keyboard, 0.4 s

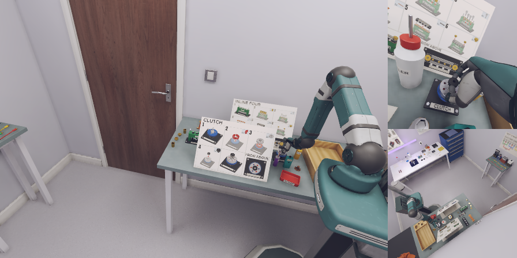R 607 795 1006, -27 94 20, 43 -7 90, 8, tips 14 31 105, 17 64 108, 6 44 63. Base. Camera 859, 3 55 83, 100 -6 0

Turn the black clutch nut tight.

> z7 thumb -7 -22 8 index -3 23 9
